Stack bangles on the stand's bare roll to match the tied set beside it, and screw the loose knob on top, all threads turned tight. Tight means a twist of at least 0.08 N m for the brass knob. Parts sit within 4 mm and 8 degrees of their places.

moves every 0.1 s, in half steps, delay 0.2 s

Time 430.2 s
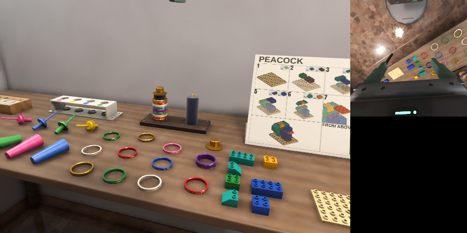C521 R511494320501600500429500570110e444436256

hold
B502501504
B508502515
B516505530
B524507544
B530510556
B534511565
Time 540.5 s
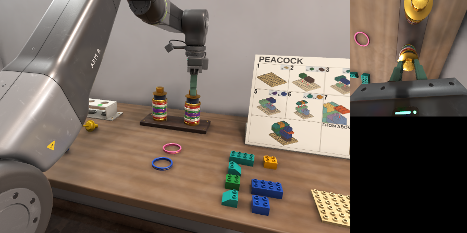C521 R517555453500600500526500597027e474473375

R498498498500610500500
R498498498498612500500
R498498498498612500500
R498498498500604500500
R498498498500566500500
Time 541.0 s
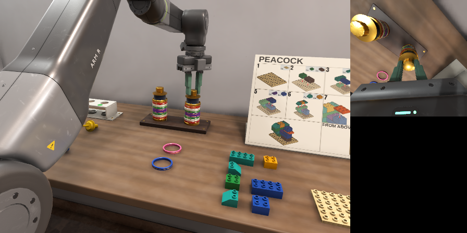C521 R517555453500600500598500518027e474473375

hold
hold
hold
R498498498500500500510
R498498498500500500509
hold
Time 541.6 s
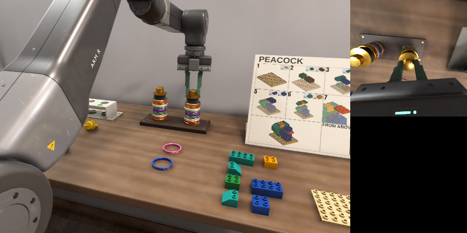C521 R517555453500600500599500489027e474473375

hold
R500498498
hold
R500498498500478500500
R498498498500436500500
R498498498500406500500
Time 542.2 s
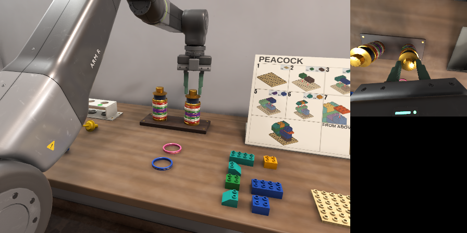C521 R517555453500600500600500495036e474473375

R500498498502396500500
R500498498502394500500
R500498498500394500500
R498498500500394500500
R498500500500396500500
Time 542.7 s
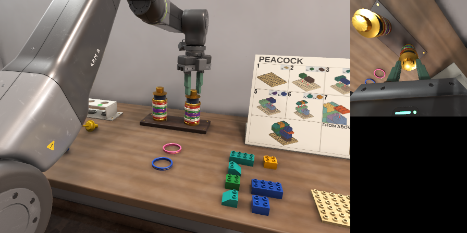C521 R517555453500600500564500577036e474473375

R498498498500396500500
R498498498500394500500
R500498498500394502500
R500498498500396500500
R500498498500396500500
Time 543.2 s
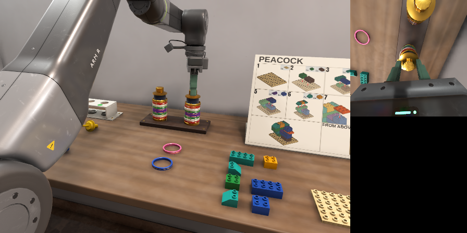C521 R517555453500600500472500596036e474473375

R498498498500394500500
R498500498500394500500
R498498498502394500500
R500498498502396500500
R500498498500396500500
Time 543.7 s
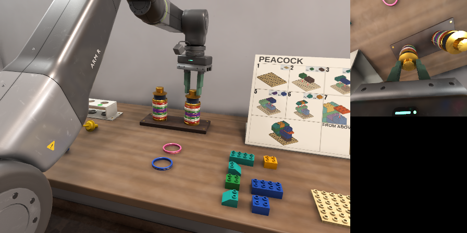C521 R517555453500600500405500531036e474473375

R500500500500394500500
R498498500500394500500
R498498498500396500500
R498498498500396500500
R500498498502394500500
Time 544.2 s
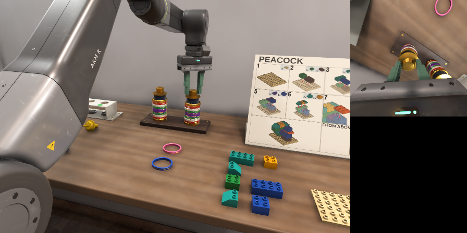C521 R517555453500600500415500447036e474473375

R500498498502394500500
R500498498500396500500
R498498498500396500500
R498498498500394500500
R498498498502394500500
